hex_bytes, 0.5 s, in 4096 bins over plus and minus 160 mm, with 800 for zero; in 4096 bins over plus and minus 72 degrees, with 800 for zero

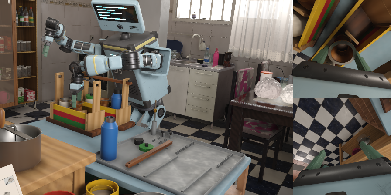R -669 261 2141, -22 97 -9, 38 0 -93, 110. L -363 480 1737, 0 100 1, -10 1 -99, 78. Base. Camera 1397, 2 23 97, 100 -7 0

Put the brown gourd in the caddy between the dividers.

800800800800800800000809806811800800800321800800800
